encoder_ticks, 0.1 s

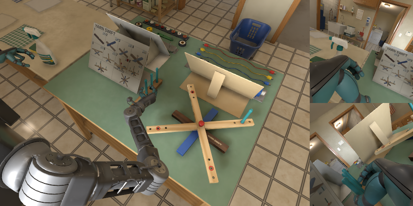R joints 35 35 -71 87 136 48 5, 649 -131 899, 75 62 -25, 63 -77 0, 32, tips 15 23 124, 23 70 125, 6 70 125, -10 40 66. L joints -28 30 45 120 77 -61 28, 416 461 1031, 38 -67 -64, -87 -49 0, 50, tips 15 -14 124, 24 -80 126, 7 -80 125, -10 -40 66. Torso joints 573. Base. Camera 60 -511 1751, 50 28 -82, 48 -87 0
2442,2450,1240,3034,3599,2592,2103,32,15,23,124,23,70,125,6,70,125,-10,40,66,1727,2389,2555,3415,2918,1359,2362,50,15,-14,124,24,-80,126,7,-80,125,-10,-40,66,573,0,0,2048

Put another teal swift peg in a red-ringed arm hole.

2451,2421,1241,2997,3598,2582,2102,10,15,35,124,23,59,125,6,58,125,-10,40,66,1727,2388,2555,3415,2919,1359,2361,50,15,-14,124,24,-80,125,7,-79,125,-10,-40,66,573,0,0,2048
